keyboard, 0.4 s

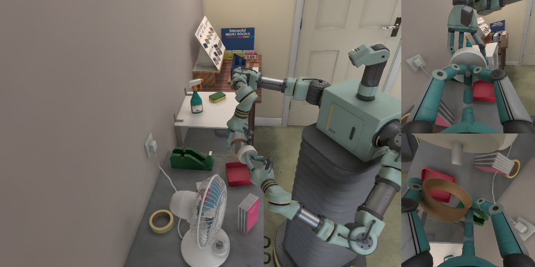R 70 843 968, -30 94 -19, -95 -28 9, 61, tips 0 -92 141, 9 7 147, -9 8 147. L 140 822 852, -30 2 95, 92 -26 29, 6, tips 0 10 146, 10 -5 146, -10 -6 146. Base. Camera 1107, -5 62 78, 100 8 0

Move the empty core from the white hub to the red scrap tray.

R> f65 w26 k10 e12 l6 x15 L> d18 f7 s7 q6 x6
